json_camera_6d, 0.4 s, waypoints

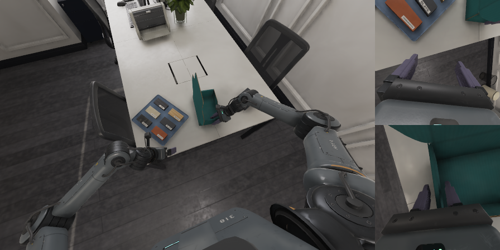R 181 -31 871, -53 40 75, -18 -91 36, 38. L -118 136 678, 31 3 95, 95 -6 -31, 94. Base. Camera 853, 0 -37 -93
{"right": {"position": [0.181, -0.031, 0.871], "rotation": [-0.826, -0.058, -0.560, -0.181, -0.915, 0.361], "gripper": 0.038}, "left": {"position": [-0.118, 0.136, 0.678], "rotation": [-0.050, -0.997, 0.051, 0.948, -0.063, -0.311], "gripper": 0.094}, "base": [0.000, 0.000, 0.000]}

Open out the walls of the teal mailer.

{"right": {"position": [0.181, -0.032, 0.871], "rotation": [-0.826, -0.058, -0.561, -0.181, -0.914, 0.362], "gripper": 0.008}, "left": {"position": [-0.118, 0.135, 0.678], "rotation": [-0.050, -0.997, 0.051, 0.948, -0.063, -0.312], "gripper": 0.094}, "base": [0.000, 0.000, 0.000]}
